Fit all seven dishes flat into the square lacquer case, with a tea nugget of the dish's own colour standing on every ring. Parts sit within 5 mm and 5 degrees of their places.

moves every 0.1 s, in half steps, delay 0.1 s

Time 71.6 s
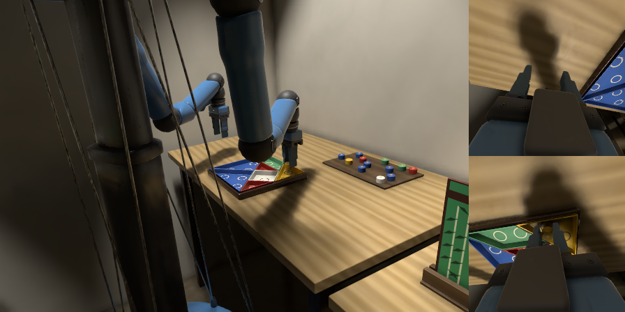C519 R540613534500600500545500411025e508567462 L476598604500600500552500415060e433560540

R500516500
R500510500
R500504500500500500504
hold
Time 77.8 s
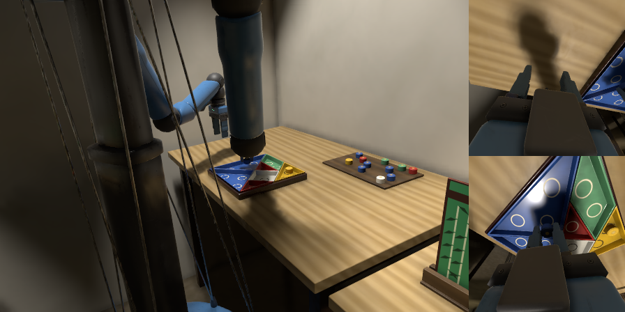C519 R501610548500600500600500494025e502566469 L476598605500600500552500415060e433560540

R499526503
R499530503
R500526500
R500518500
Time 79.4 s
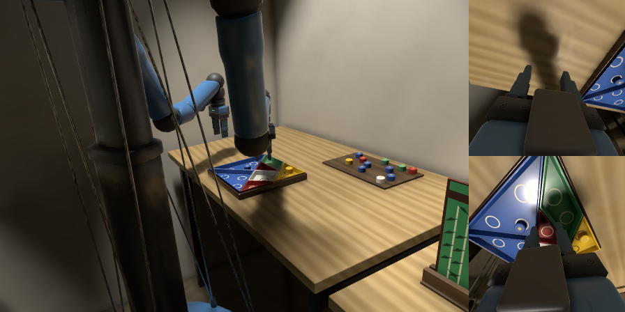C519 R520610547499600500600501504035e506566470 L476598605500600500552500415060e433560540

R629496491499482498500
R628498493501482497500
R630502492501482497500
R629504491499482498500
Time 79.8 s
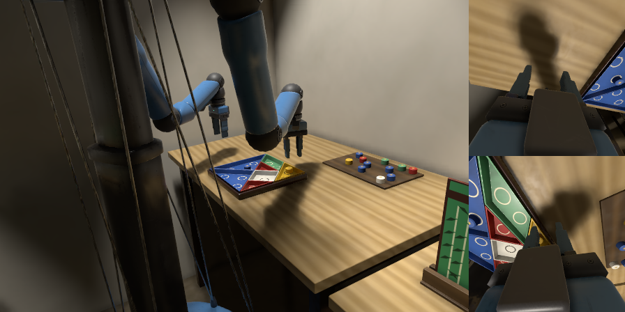C519 R548609546499600500598501517035e515564475 L476598605500600500552500415060e433560540

R630504492500482500500
R630506492500482500500
R625508492499482498500
R605508494501486497500
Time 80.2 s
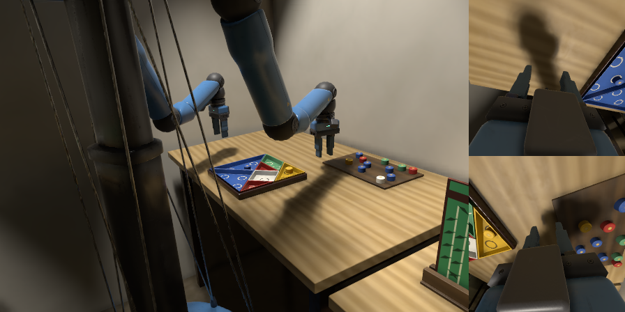C519 R577610544498600500595502531035e528558481 L476598605500600500552500415060e433560540

R586506495501488497500
R555504498501492497500
R530500500501496497500
R511500499
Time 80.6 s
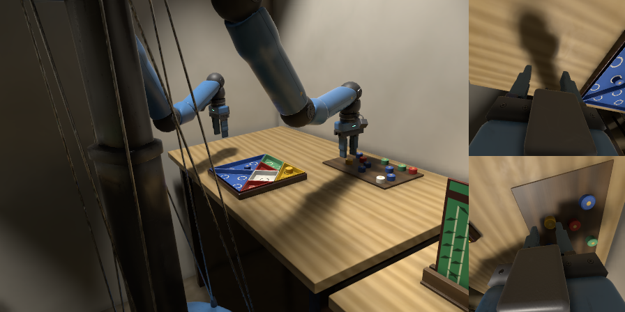C519 R596612543499600500592501539035e540551486 L476598605500600500552500415060e433560540

R503498501
hold
hold
R499512498
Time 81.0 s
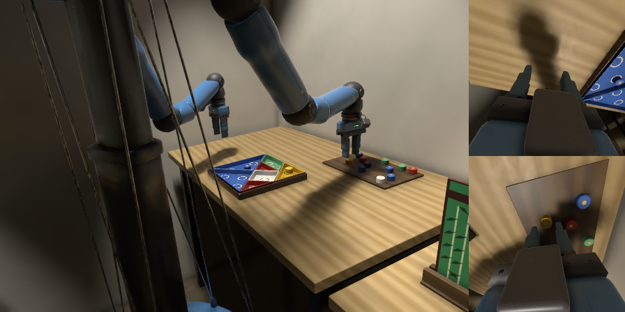C519 R597611543500600500592500540035e541551486 L476598604500600500552500415060e433560540

R499524498
R499526498
R500522500
R500516500
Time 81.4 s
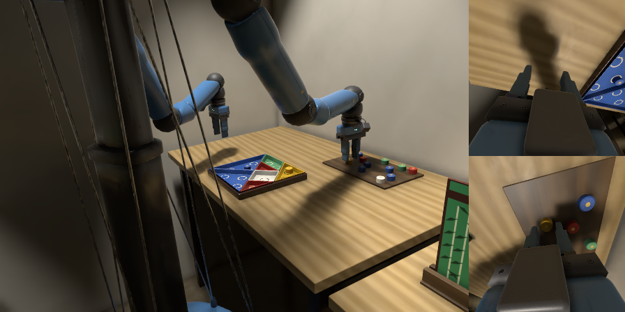C519 R597616543500600500592500540035e541551486 L476598605500600500552500415060e433560540

R500508500500500500488
hold
R500500500
hold
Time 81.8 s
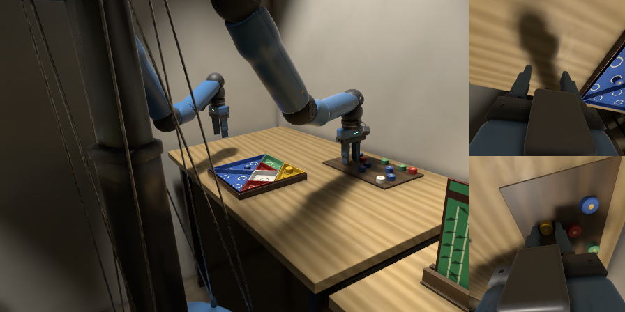C519 R597618543500600500592500540026e541551486 L476598605500600500552500415060e433560540

R500496500
R500480500
R497464499
R488460495
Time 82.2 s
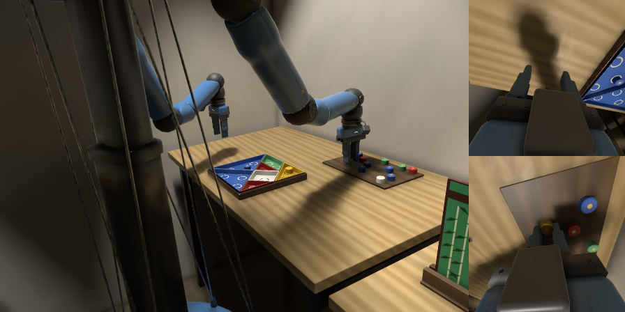C519 R597616543500600500592500540025e541551486 L476598605500600500552500415060e433560540

R474464489
R444474480500498500500
R415484468
R394490459498496501500
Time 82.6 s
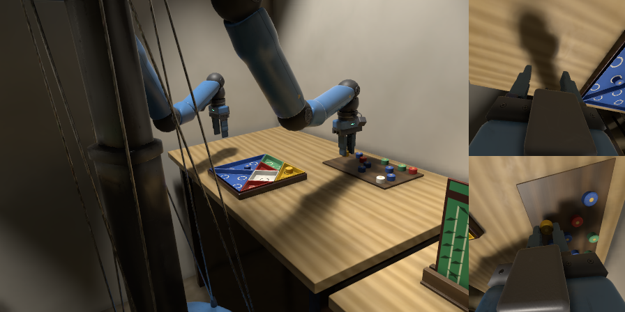C519 R591609540500600500592500540025e535555483 L476598605500600500552500415060e433560540

R383492455
R380496453500498500500
R380500453500496500500
R381506455499496503500
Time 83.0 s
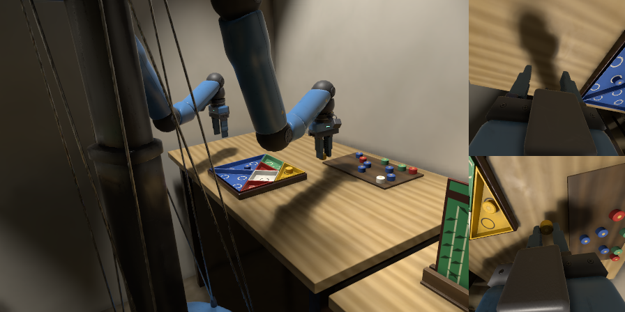C519 R567607531501600500591499542025e518565469 L476598605500600500552500415060e433560540

R383510455499498503500
R398510461499498503500
R421510470
R448508480500498500500
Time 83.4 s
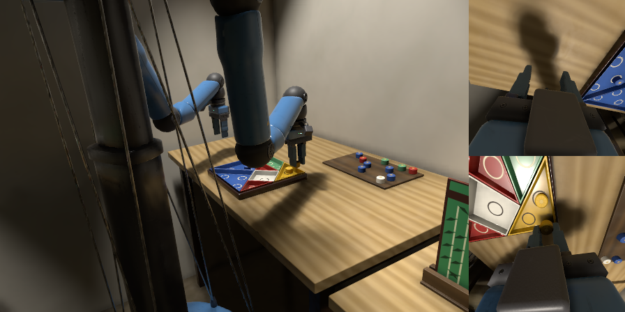C519 R542608522500600500590500544025e505568453 L476598604500600500552500415060e433560540

R472504490
R488502495
hold
R500500500499500503500
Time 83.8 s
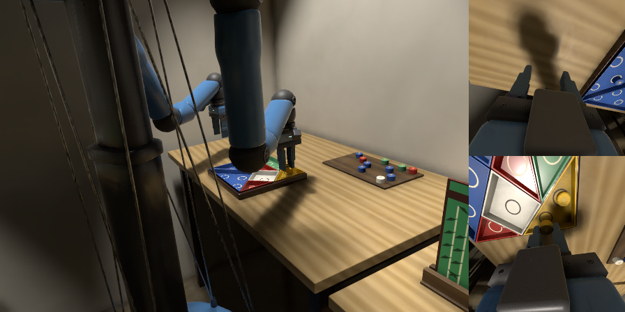C519 R535609518501600500589500545025e502568448 L476598604500600500552500415060e433560540

hold
hold
R498510501
R498520501
